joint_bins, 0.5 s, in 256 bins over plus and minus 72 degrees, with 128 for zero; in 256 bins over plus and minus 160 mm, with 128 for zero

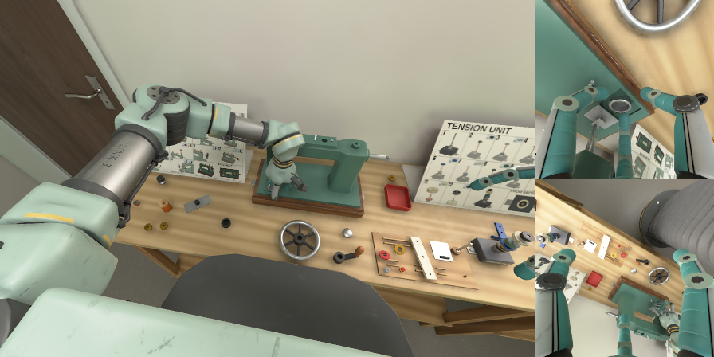R joints 103 75 -70 132 -122 144 95, 303 -351 398, 0 0 -100, 0 100 0, 142, tips 0 -82 147, 71 41 147, -71 41 147. L joints 85 13 -113 84 -121 81 -137, 523 48 96, 6 6 -100, -99 15 -5, 48, tips 0 34 147, 29 -18 147, -24 -14 146. Torso joints 462. Base. Head 10 52. Camera 100 10 691, 61 11 -79, 17 -99 0

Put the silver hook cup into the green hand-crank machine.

128 128 128 128 128 128 128 255 128 128 128 128 128 128 128 128 128 129 128 128 130 128 129 129 72 128 126 128 126 129 128 128 128 128 128 128 128 128 128 128
